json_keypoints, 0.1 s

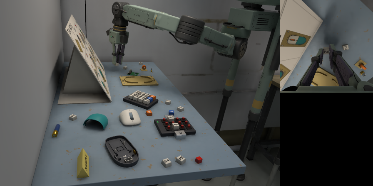R 784 -83 59, 6 -1 -100, -77 -63 -5, 16. Base. Camera 843 1054 396, -15 -90 -41, -99 13 7
{"arm": {"points": [776.3, -82.5, 179.1, 798.2, -71.8, 60.2, 770.1, -94.8, 58.5]}, "base": [0.0, 0.0, 0.000]}

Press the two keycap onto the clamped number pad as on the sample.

{"arm": {"points": [740.5, -45.5, 186.9, 779.9, -38.3, 72.9, 757.9, -55.5, 67.8]}}
